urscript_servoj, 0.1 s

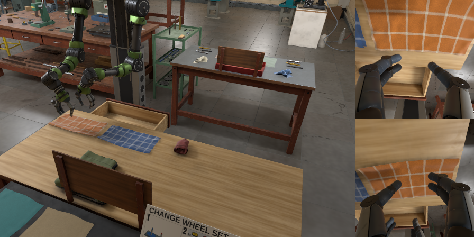R joints -12 23 69 39 -84 101, 598 -36 921, 0 0 -100, 0 -100 0, 55, tips 0 -37 146, 12 35 147, -12 35 147. L joints -20 3 96 37 -85 111, 458 12 920, 0 0 -100, -1 -100 0, 55, tips 0 36 145, 12 -36 147, -12 -36 147. Torso joints 758. Base. Camera 1740 1135 1832, -80 -29 -53, -36 93 3
servoj([-0.2181, 0.4078, 1.2023, 0.6821, -1.4600, 1.7646]) # right
rq_move(144) # right
set_thumb([0.000, -0.037, 0.146]) # right
set_index([0.012, 0.035, 0.147]) # right
set_middle([-0.012, 0.035, 0.147]) # right
servoj([-0.3536, 0.0503, 1.6837, 0.6498, -1.4816, 1.9400]) # left
rq_move(144) # left
set_thumb([0.000, 0.036, 0.145]) # left
set_index([0.012, -0.036, 0.147]) # left
set_middle([-0.012, -0.036, 0.147]) # left
set_torso([0.758])
set_base([0.000, 0.000, 0.0000])

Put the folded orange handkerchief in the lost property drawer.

servoj([-0.2288, 0.4165, 1.1582, 0.6836, -1.4253, 1.7497]) # right
set_middle([-0.012, 0.035, 0.146]) # right
servoj([-0.3658, 0.0676, 1.6354, 0.6487, -1.4491, 1.9302]) # left
rq_move(143) # left
set_thumb([0.000, 0.037, 0.145]) # left
